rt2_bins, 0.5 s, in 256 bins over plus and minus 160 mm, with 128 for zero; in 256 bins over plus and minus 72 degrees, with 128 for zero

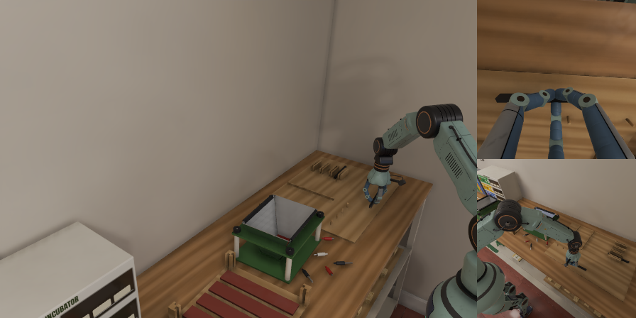R 417 -427 884, 0 0 -100, 45 89 0, 5, tips 0 -10 145, 6 1 145, -14 7 146. Base. Camera 62 1037 1739, 53 -72 -44, -80 -60 2

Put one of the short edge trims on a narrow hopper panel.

0 132 208 159 128 129 156 255 128 128 128 128 128 128 128 128 128 128 128 128
